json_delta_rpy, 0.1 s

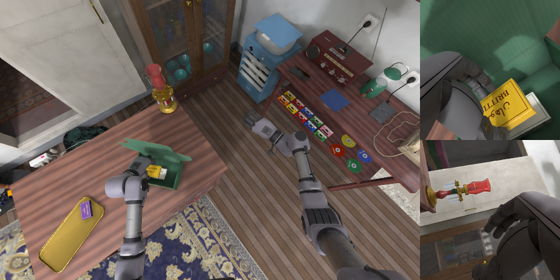R 593 -238 172, 83 23 -50, 12 81 57, 50, tips 15 14 124, 23 79 125, 5 79 125, -14 79 122, -35 80 109. L 407 268 105, 0 1 -100, -97 26 0, 52, tips 15 -11 125, 23 -78 126, 5 -78 125, -13 -76 122, -33 -72 109. Base. Camera 216 -5 925, 36 -3 -93, -9 -100 0

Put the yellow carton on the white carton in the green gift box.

{"left": {"position": {"x": 0.6, "y": -0.8, "z": -0.3}, "rotation": {"roll": -0.2, "pitch": 0.0, "yaw": -0.2}, "grip": 0.39}}
